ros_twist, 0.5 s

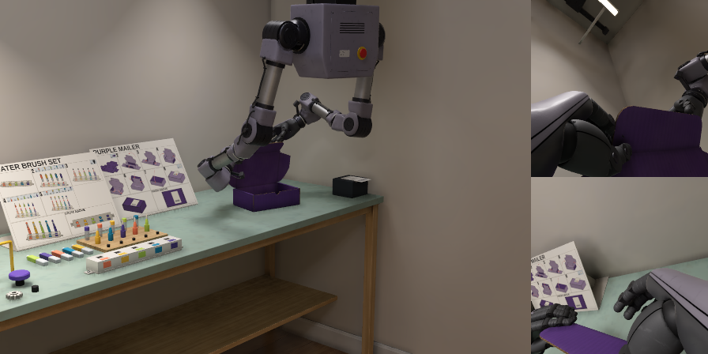R 407 -45 260, -25 82 -52, 96 14 -26, 60, tips 15 9 125, 24 84 125, 5 84 125, -14 84 122, -36 84 109. L 415 104 209, 41 -89 -21, -27 10 -96, 0, tips 22 -51 120, 22 -64 128, 5 -53 125, -11 -50 121, -29 -50 110. Base. Camera -1883 1851 693, 76 -62 -19, -63 -78 0

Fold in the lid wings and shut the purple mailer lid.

right_twist: {linear: {x: -0.001, y: -0.001, z: -0.011}, angular: {x: 0.00, y: 0.00, z: 0.00}}
right_gripper: {position: 0.060}
right_thumb: {thumb_x: 0.000, thumb_y: 0.000, thumb_z: 0.000}
right_index: {index_x: 0.000, index_y: 0.000, index_z: 0.000}
right_middle: {middle_x: 0.000, middle_y: 0.000, middle_z: 0.000}
right_ring: {ring_x: 0.000, ring_y: 0.000, ring_z: 0.000}
right_little: {little_x: 0.000, little_y: 0.000, little_z: 0.000}
left_twist: {linear: {x: 0.000, y: 0.000, z: 0.000}, angular: {x: 0.00, y: 0.00, z: 0.00}}
left_gripper: {position: 0.000}
left_thumb: {thumb_x: 0.008, thumb_y: 0.017, thumb_z: 0.007}
left_index: {index_x: 0.004, index_y: -0.039, index_z: 0.013}
left_middle: {middle_x: 0.000, middle_y: -0.004, middle_z: 0.003}
left_ring: {ring_x: 0.000, ring_y: 0.000, ring_z: 0.000}
left_little: {little_x: 0.000, little_y: 0.000, little_z: 0.000}
cmd_vel: {linear: {x: 0.000, y: 0.000}, angular: {z: 0.000}}
